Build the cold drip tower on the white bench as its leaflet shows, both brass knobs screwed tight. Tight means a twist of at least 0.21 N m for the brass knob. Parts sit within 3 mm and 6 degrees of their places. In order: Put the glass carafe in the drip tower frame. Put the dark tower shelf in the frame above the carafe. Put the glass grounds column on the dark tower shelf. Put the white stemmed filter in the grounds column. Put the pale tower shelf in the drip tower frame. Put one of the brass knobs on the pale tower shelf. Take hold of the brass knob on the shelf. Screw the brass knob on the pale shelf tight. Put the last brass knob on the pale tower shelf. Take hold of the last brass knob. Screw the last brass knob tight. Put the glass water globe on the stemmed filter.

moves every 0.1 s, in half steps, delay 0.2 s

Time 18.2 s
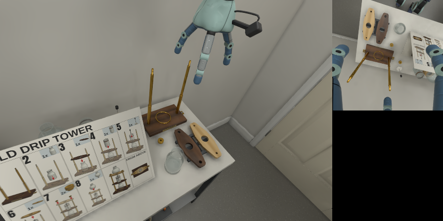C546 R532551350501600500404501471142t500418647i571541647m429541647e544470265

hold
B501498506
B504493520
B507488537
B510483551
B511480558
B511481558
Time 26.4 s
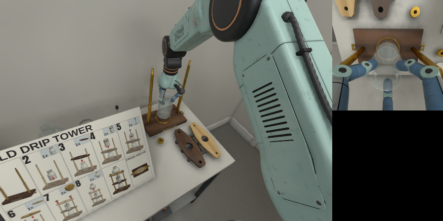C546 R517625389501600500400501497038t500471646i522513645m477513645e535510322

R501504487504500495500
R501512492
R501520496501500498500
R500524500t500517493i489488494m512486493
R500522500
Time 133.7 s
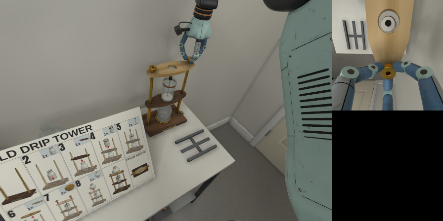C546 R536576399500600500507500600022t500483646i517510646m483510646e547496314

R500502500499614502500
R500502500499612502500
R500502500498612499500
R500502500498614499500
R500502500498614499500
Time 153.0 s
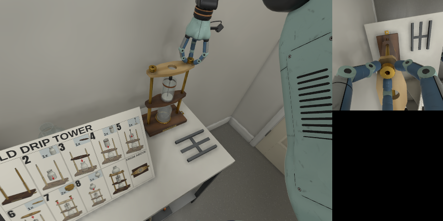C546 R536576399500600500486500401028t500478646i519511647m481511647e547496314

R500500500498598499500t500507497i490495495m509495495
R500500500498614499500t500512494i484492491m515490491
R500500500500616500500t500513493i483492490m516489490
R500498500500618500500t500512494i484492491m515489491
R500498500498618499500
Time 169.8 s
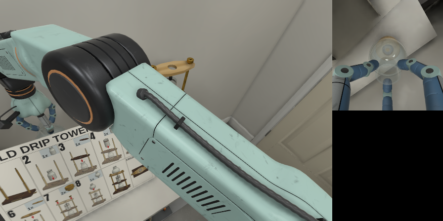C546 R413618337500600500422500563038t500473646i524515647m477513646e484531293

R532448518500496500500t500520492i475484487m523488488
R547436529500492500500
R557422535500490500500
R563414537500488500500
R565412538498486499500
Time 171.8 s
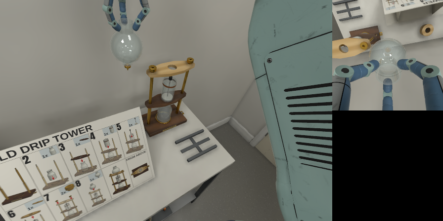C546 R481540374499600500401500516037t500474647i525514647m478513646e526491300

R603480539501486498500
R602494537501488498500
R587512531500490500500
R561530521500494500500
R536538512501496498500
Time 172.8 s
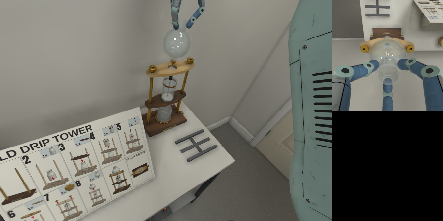C546 R518541388500600499400500498037t500474647i524514647m478513646e541489305

hold
R499500502
R499504504498500499500
R497516503
R497528501
R500536500
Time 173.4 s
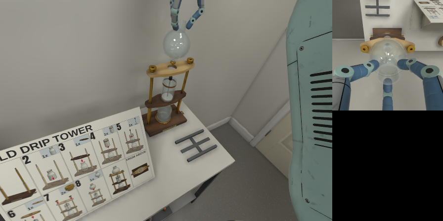C546 R518542389500600499400500498037t500474646i524514647m478513646e541489306

R501540498
R501536498
R500526500
R500514500
hold
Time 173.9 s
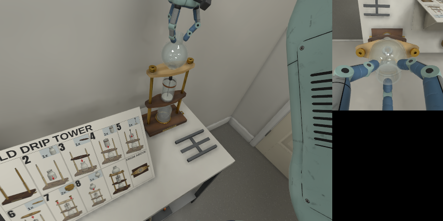C546 R518552389500600499400500498037t500474646i524514647m478513646e541489305

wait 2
Rt500510496i487492495m512493495
Rt500499500i499500500m501500500
R500498500t500498500i502501500m498501500
R500494500t500496500i503502500m497502500
R500482500t500490500i508504500m491505500
R503470499t500478500i519511499m480511500
R505466493t500478500i518510499m480511500
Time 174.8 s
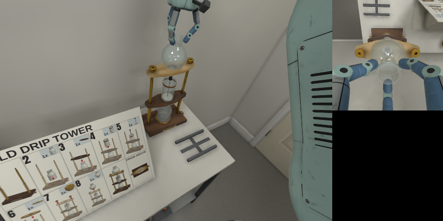C546 R518553389500600499400500498043t500471647i527516647m476514646e541489305

R510462485
R522456465t500494500i505503500
R534454444
R546460425502500501500
R550474414
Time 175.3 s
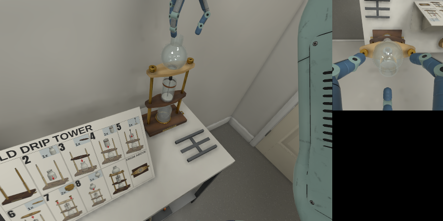C546 R520543385500600499400500498089t500447647i545527646m455526646e542485301

R547494422
R539510436
R527514457
R516510474
R507506488
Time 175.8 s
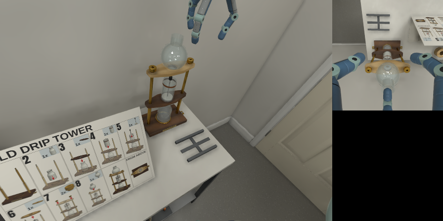C546 R533538364499600500400499498090t500447647i546527647m454526646e550472279

R501502496
hold
hold
hold
hold
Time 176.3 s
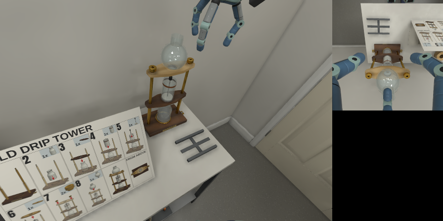C546 R535540361500600500400500498090t500447647i546527647m454526646e551470275

hold
hold
hold
hold
hold
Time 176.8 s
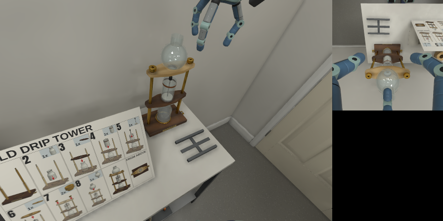C546 R535540361500600500400500498090t500447647i546527647m454526646e551470276

done
